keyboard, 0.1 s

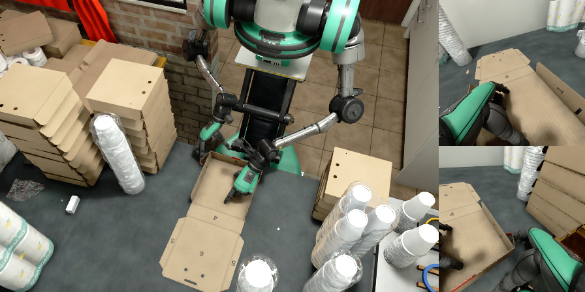R -37 1153 739, 25 90 -37, -95 15 -27, 96, tips 15 -12 123, 21 106 124, 4 106 126, -12 106 122, -28 104 102. L 24 1181 594, -41 90 15, 34 0 94, 74, tips 16 14 123, 15 -107 123, 6 -44 75, -10 -40 67, -21 -39 59. Base. Camera 1192, -1 83 55, 100 2 0

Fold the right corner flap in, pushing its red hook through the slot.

L> x15 index 0 2 0
